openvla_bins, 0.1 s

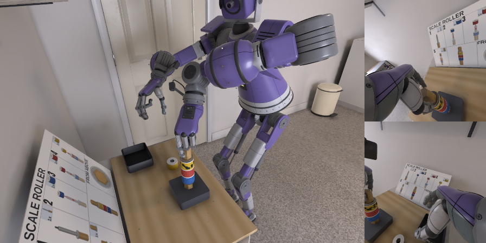R -106 -31 789, 21 97 12, -82 25 -52, 64, tips 15 8 124, 24 86 125, 6 86 125, -10 40 66. L 11 83 629, 7 85 51, 31 -51 80, 26, tips 14 -18 124, 15 -74 125, 6 -44 68, -10 -40 61. Base. Camera 607, -7 -86 -51

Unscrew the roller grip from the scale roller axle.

128 128 128 128 128 128 170 128 128 128 128 128 128 128 128 128 128 128 128 128 128 128 131 162 149 69 129 127 128 128 128 128 128 128 129 128 128 129 128 128 128
